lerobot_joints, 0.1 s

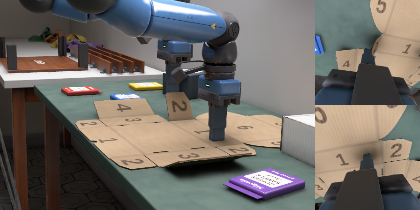R joints -17 23 59 0 -82 17, 544 -78 15, 1 -1 -100, 0 -100 1, 0. L joints -8 19 76 0 -95 8, 543 150 74, 0 0 -100, 0 -100 0, 0. Torso joints 754. Base. Camera 10 -995 300, 39 90 -21, 92 -39 2
{"right_j1.pos": -16.6, "right_j2.pos": 22.9, "right_j3.pos": 59.0, "right_j4.pos": -0.4, "right_j5.pos": -81.8, "right_j6.pos": 16.7, "right_grip.pos": 0, "left_j1.pos": -8.3, "left_j2.pos": 18.7, "left_j3.pos": 76.3, "left_j4.pos": -0.3, "left_j5.pos": -95.2, "left_j6.pos": 8.0, "left_grip.pos": 0, "t1.pos": 753.5, "forward.pos": 0.0, "left.pos": 0.0, "turn_left.pos": 0.0}

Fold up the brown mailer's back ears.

{"right_j1.pos": -16.7, "right_j2.pos": 23.0, "right_j3.pos": 57.9, "right_j4.pos": -0.1, "right_j5.pos": -80.8, "right_j6.pos": 16.8, "right_grip.pos": 0, "left_j1.pos": -10.9, "left_j2.pos": 19.5, "left_j3.pos": 75.4, "left_j4.pos": 4.0, "left_j5.pos": -94.5, "left_j6.pos": 11.0, "left_grip.pos": 0, "t1.pos": 752.8, "forward.pos": -0.1, "left.pos": -0.2, "turn_left.pos": 0.0}
